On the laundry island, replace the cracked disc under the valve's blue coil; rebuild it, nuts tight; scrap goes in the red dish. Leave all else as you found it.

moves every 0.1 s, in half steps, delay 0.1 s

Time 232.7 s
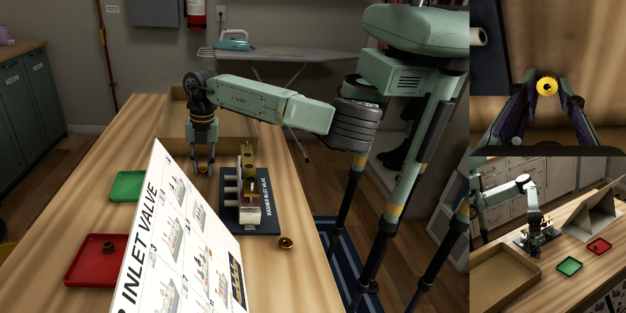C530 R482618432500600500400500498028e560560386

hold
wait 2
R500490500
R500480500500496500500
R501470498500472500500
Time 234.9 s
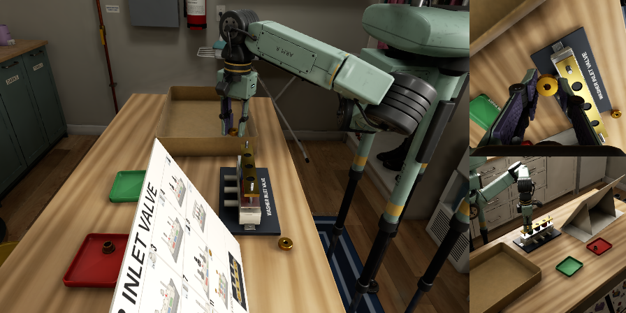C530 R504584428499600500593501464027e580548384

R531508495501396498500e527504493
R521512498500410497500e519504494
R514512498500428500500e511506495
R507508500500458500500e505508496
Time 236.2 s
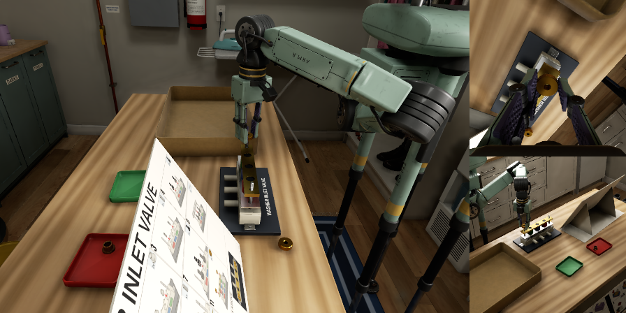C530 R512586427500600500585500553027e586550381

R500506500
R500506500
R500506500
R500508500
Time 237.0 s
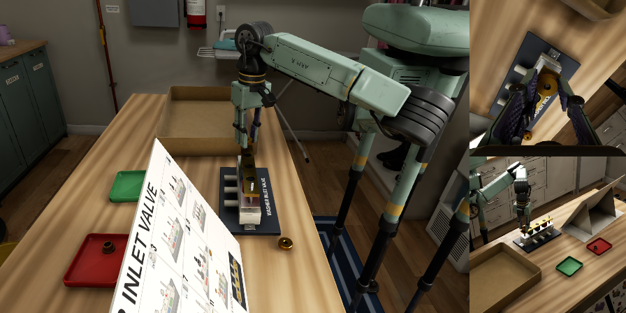C530 R512590427500600500585500553027e587551381

R500508500
hold
R500500500
hold
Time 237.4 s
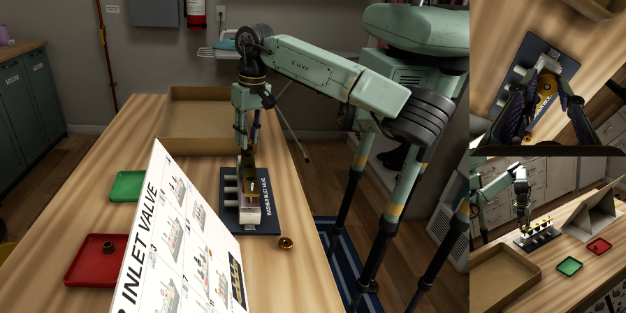C530 R512591427500600500584500553027e587552381

hold
hold
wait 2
R500502500500544500500
R500502500500590500500e489518495
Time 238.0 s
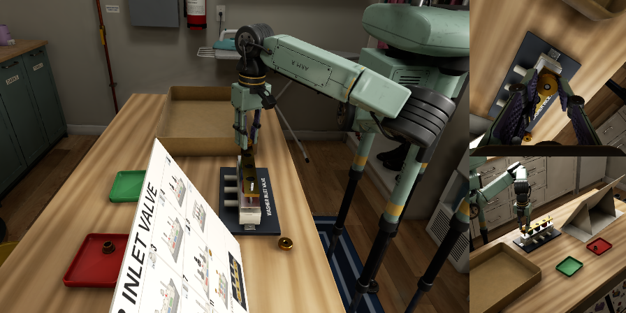C530 R512591427500600500586500551027e587552381

R500502500500610500500e489520495
R500502500500610500500e497508498
R500502500500612500500e494510498
R500502500500612500500e496504499
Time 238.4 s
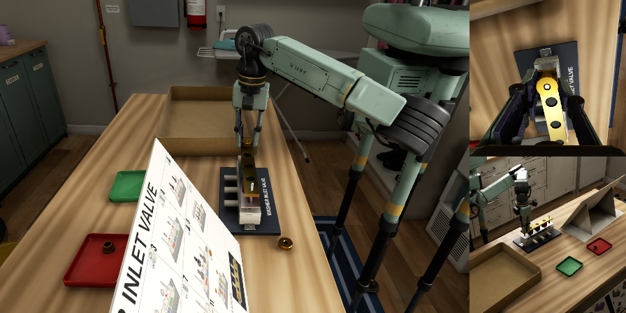C530 R512591427500600500597500475027e585555380

R499502502498610499500e497500500
R500502503498610499500e502496501
R502502501500610500500e502498501
R502502501501612498500e502496501
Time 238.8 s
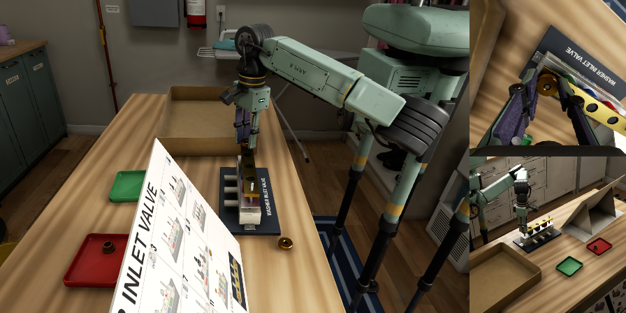C530 R512591427499600500549500413027e585555379

R502502501501612498500e496504499
R502502501501614498500e500500500
R502502501500612500500e498504499
R502502501498610499500e498504499
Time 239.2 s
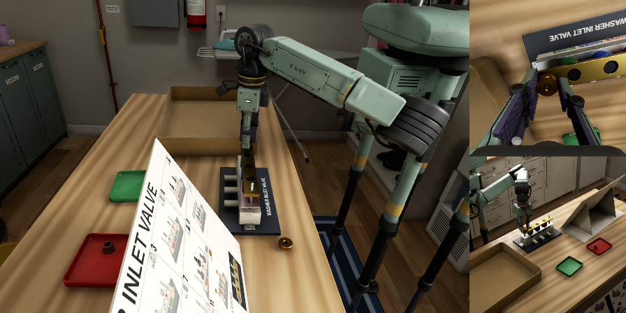C530 R512591427500600500470500405027e585555379

R502502501498612499500e497500500
R502502501500612497500e502496501
R502502501501614498500e502496501
R502502501500610500500e504496501
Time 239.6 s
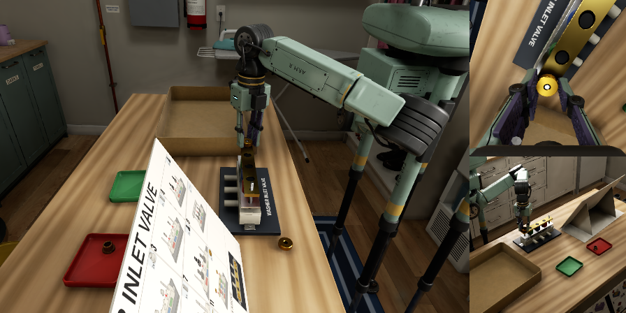C530 R512591427500600500410500456027e585555379

R503502500500612500500e498504499
R503502500498610499500e500500500
R503502500498612499500e498504499
R503502500498612499500e498504499
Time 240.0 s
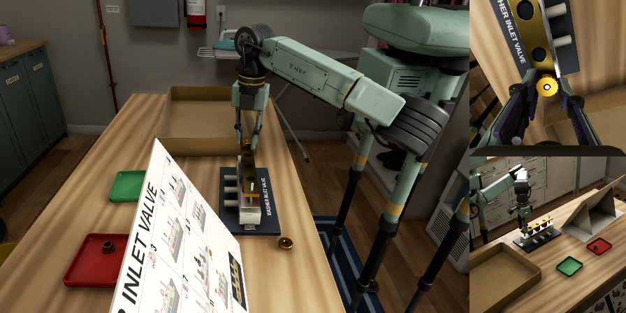C530 R512591427499600500406499535027e585555379

R503502500500612497500e500500500
R503502500500612497500e502496501
R503502500498610499500e502496501
R501502498498610499500e494514495
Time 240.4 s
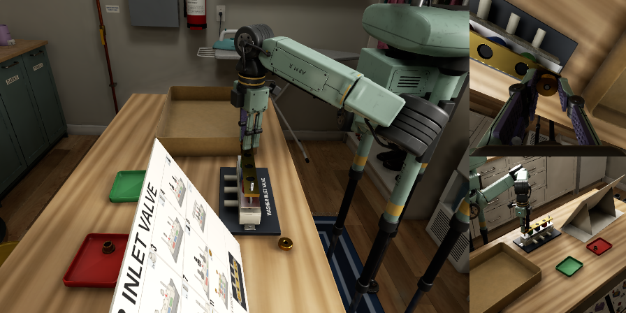C530 R512591427500600500452500588027e585556379

R501502498498612499500e495510496
R501502498500602500500e491512499
R501502498500564500500
R501502498500524500510
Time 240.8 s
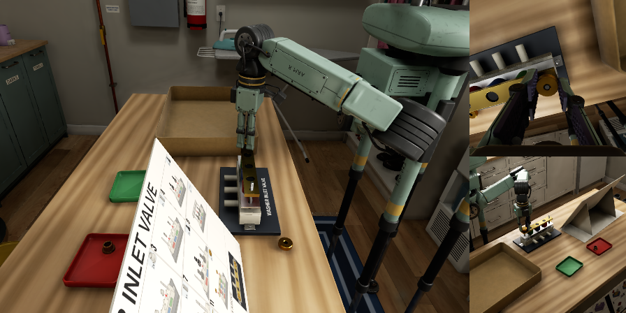C530 R512591427500600500534500594027e584558379

R501502498498504499508
hold
hold
R499500502500492500500
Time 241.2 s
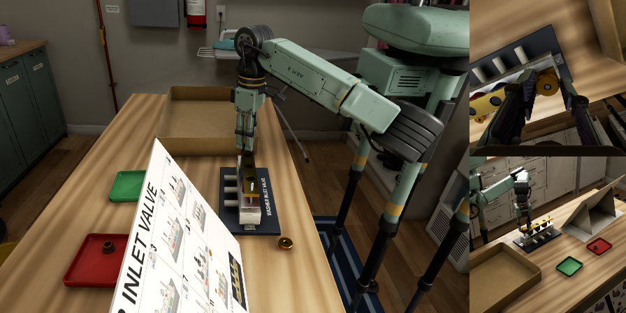C530 R512592427500600500539500592036e583559379

R499500502502456501500
R500500500500414500500e525458510
R501500498500394500500
R500498500500390500500e521462512
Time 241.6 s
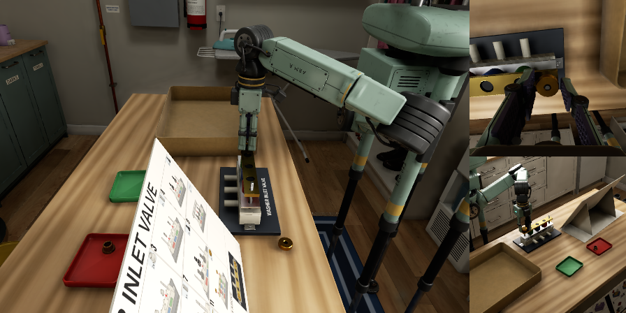C530 R512592427500600500508500600035e585555380

R500500500502388501500e511484505
R500500500500388500500e503498500
R500500500500388500500e498504499
R499500502500390500500e498504499
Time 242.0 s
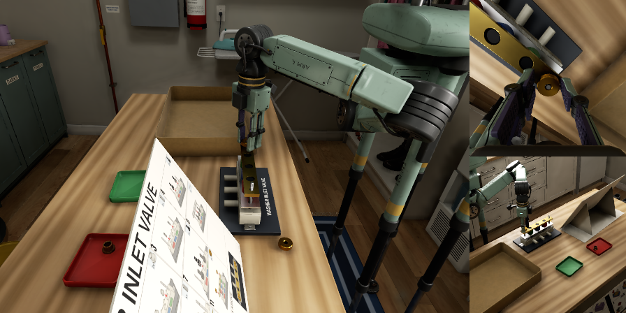C530 R512592427500600500433500574035e588549381

R500500500500390500500e498504499
R500500500500390500500e498502499
R500500500499388502500e503494502
R500500500499386502500e502498501
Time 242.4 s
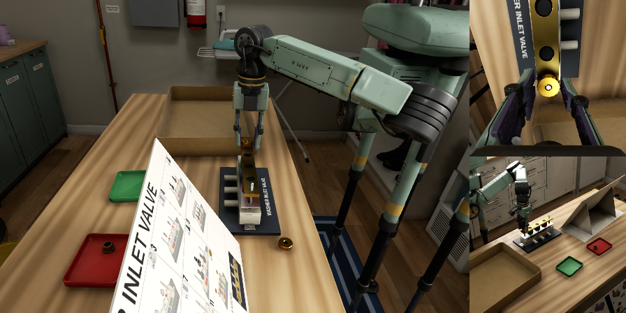C530 R512592427500600500400500494035e587550381

R500500500500388500500e497506498
R500500500502392501500e500500500
R500500500500390500500e500500500
R500498500500390500500e502496501
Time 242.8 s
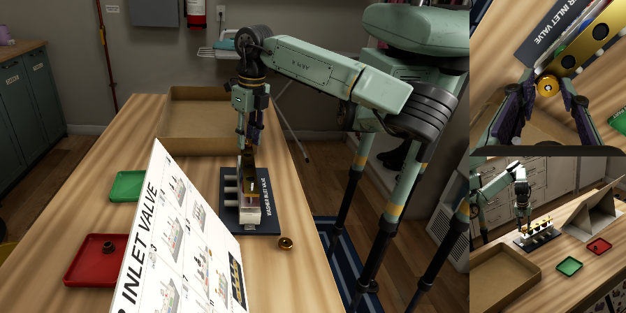C530 R512592427500600500437500423035e588550381

R500500500500390500500e502498501
R500500500500388500500e497506498
R500500500500388500500e500500500
R498500499500388500500e503498500
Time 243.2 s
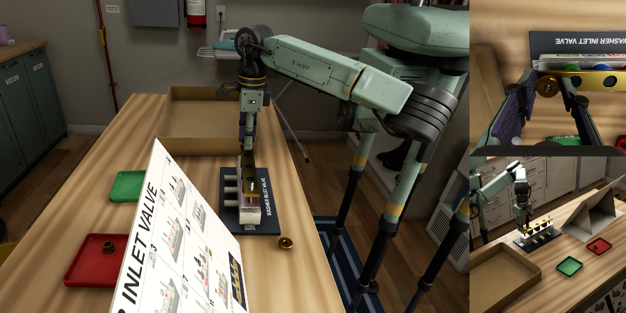C530 R512591427500600500511500401035e588550381

R500500500500388500500e497506498
R500500500500390500500e498502499
R500500500500388500500e502498501
R500500500500388500500e502498501
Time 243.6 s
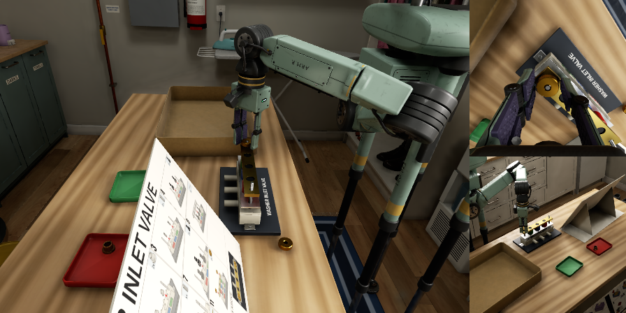C530 R512591427500600500574500432036e588550381

R500498500500390500500e500500500
R500498500500390500500e498502499
R500500500500390500500e502496501
R500502500500396500500e503494502
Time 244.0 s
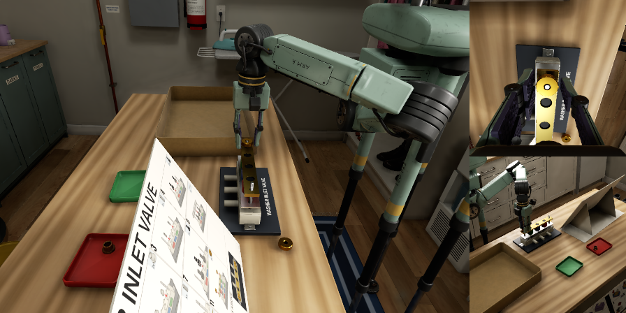C530 R512591427500600500600500507035e588550381

R500500500500432500500
R500500500500474500500
hold
R500500500500500500487
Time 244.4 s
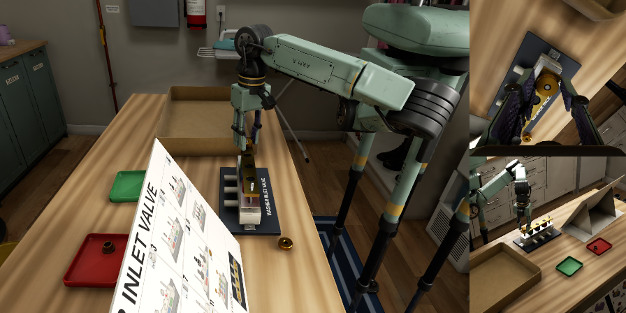C530 R512591427500600500584500554035e588548382

hold
hold
hold
hold
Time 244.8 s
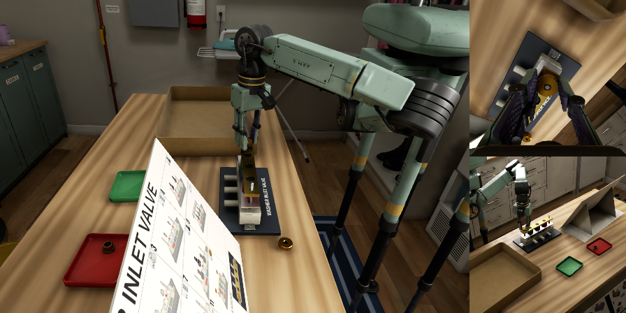C530 R512591427500600500584500554028e588548382

hold
hold
hold
R500500500500546500500e485528489
R500500500500590500500
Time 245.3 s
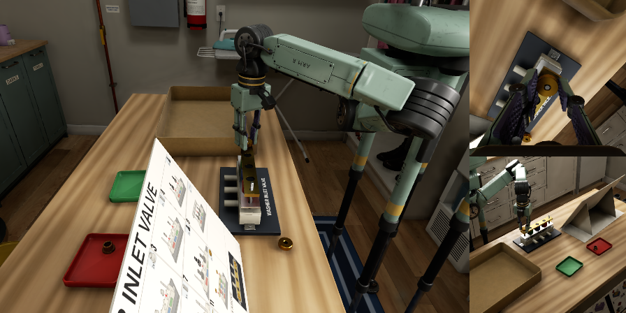C530 R512591427500600500584500554027e588548382

R500500500500612500500e479540488
R500500500500612500500e490522493
R500500500500610500500e498504499
R500500500500610500500e498502499
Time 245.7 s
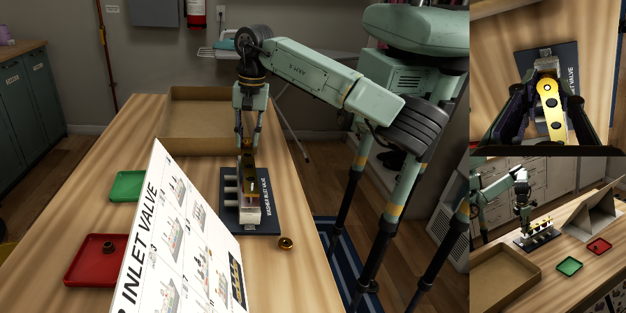C530 R512591427500600500597500475027e585556379

R500500500500612500500e500500500
R500500500500610500500e503492502
R500500500500612500500e502498501
R502500501500612500500e500500500
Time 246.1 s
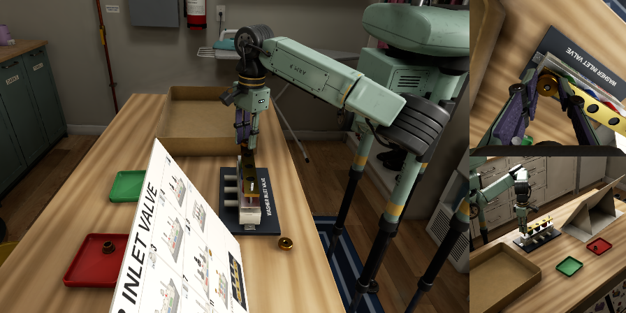C530 R512591427500600500549500413027e585555379

R502500501500612500500e502498501
R502500501500610500500e496506499
R502500501498612499500e497500500
R502500501498612499500e496502499
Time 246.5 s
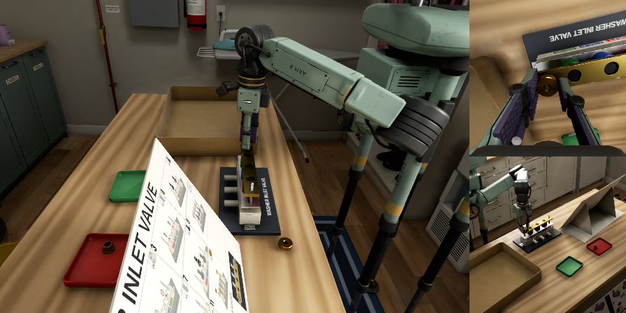C530 R512591427499600500480500402027e585556379

R502500501500612500500e500500500
R502500501501610498500e505490504
R502500501500612500500e500496503
R502500501498612499500e500500500
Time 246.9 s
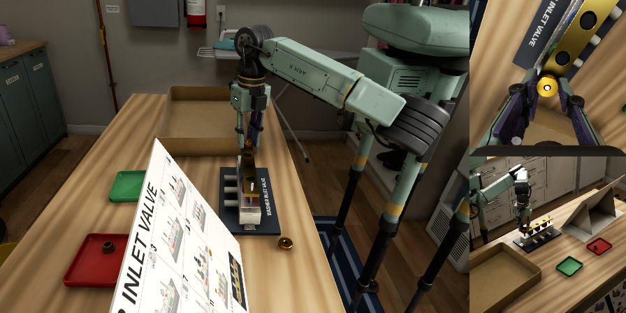C530 R512592427500600500410500456027e585555379

R502500501498610499500e499496502
R502500501500612500500e498504499
R502500501501612498500e501502498
R502500501500612497500e496504499
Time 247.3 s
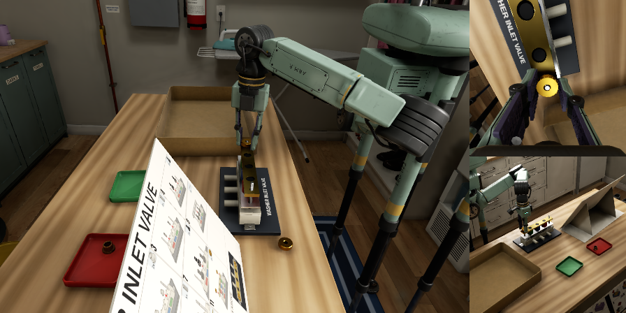C530 R512592427499600500406499535027e585556379

R503500500498610499500e500500500
R503500500500614500500e506492502
R503500500500612500500e502496501
R503500500498614499500e500500500
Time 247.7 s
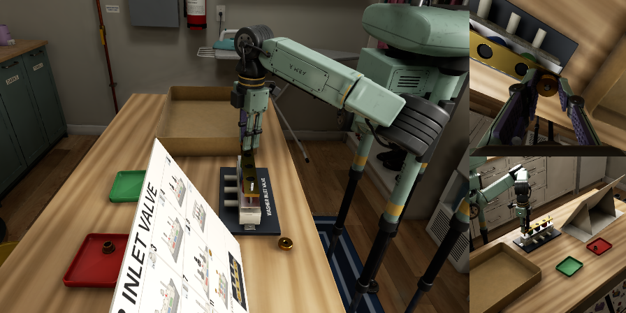C530 R512592427500600500460500592027e585555379

R503500500498612499500e488518496
R503500500498604499500
R503500500500566500500
R501500498500524500510
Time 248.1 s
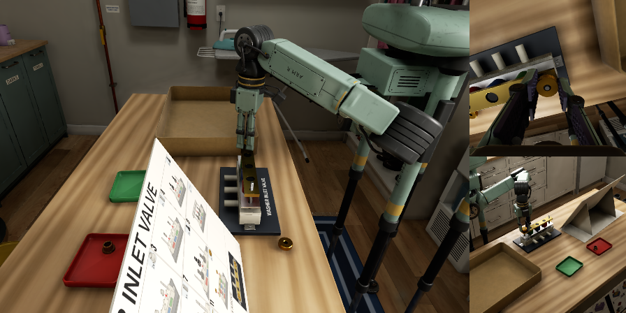C530 R512592427500600500529500596027e583559378

R501500498500504500509
hold
R500500500
R500500500498492499500
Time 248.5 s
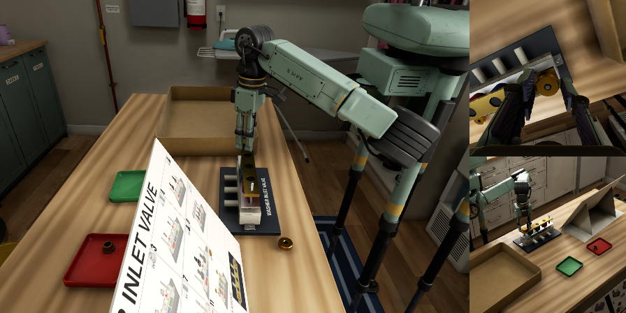C530 R512592427500600500539500592036e582561378

R500500500498454499500e513472507
R500500500500414500500
R500498500502392501500
R500498500502390501500e530446517
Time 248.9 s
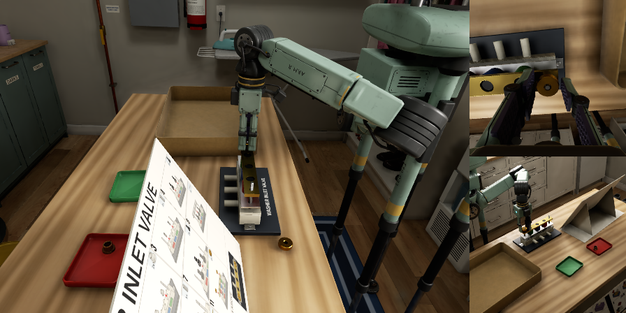C530 R512592427500600500508500600036e584556379

R500500500500390500500e517468510
R500500500500390500500e502496501
R499500502502388501500e500502500
R500500500500388500500e500500500
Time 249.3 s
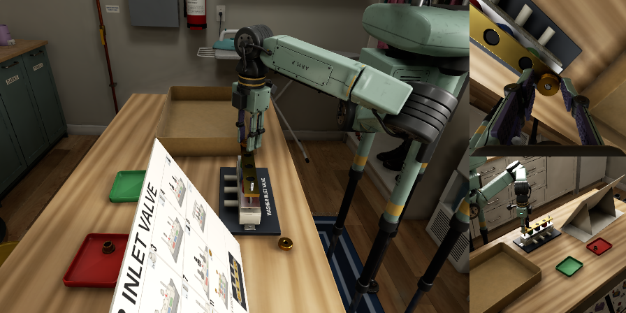C530 R512592427500600500426500567036e588550381

R500500500500390500500e502496501
R500500500500390500500e502496501
R500500500500390500500e497506498
R500500500500388500500e500502500
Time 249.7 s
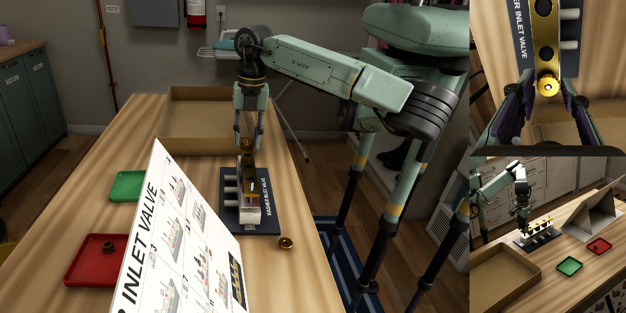C530 R512592427500600500400500504036e588549382

R500500500500388500500e500500500
R500500500500390500500e500500500
R500500500499388502500e500500500
R500500500500390500500e500502500
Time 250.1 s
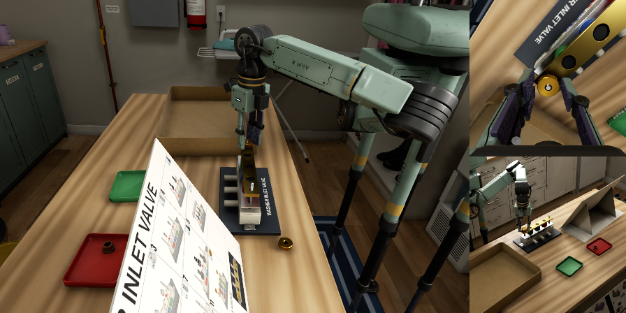C530 R512592427500600500429500429036e588550381

R500500500500390500500e498502499
R500500500500390500500e498502499
R500500500500388500500e498502499
R500500500500390500500e498504499
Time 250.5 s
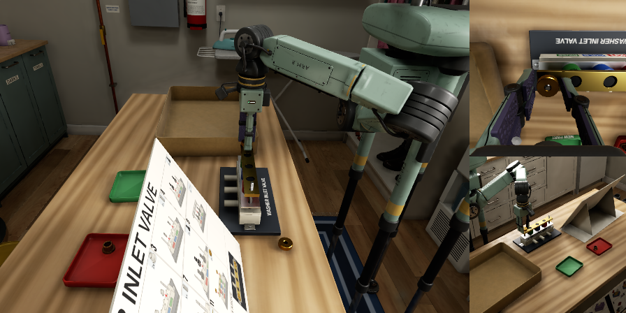C530 R512592427500600500512500401036e588550381

R500500500500390500500e503494502
R500500500500390500500e502498501
R500500500500388500500e496504499
R500500500500388500500e500500500
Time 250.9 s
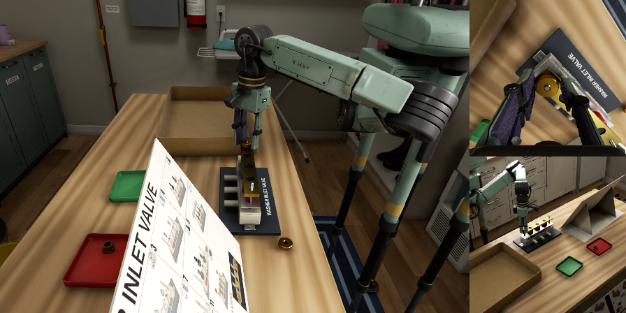C530 R512592427500600500580500440036e588549381

R500500500500390500500e500500500
R500500500500388500500e504496501
R500500500500390500500e502498501
R500500500500398500500e502496501
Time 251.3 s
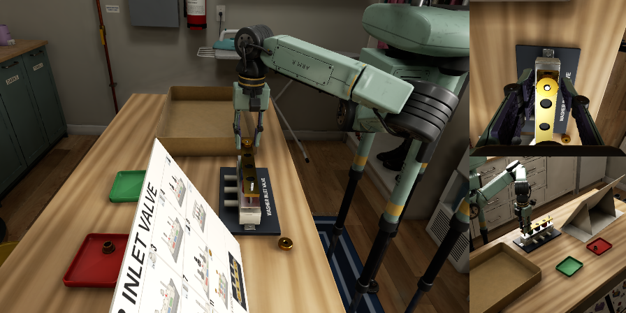C530 R512592427500600500598500518036e588549381

R500500500500434500500
hold
R500500500500496500500
R500500500500500500486
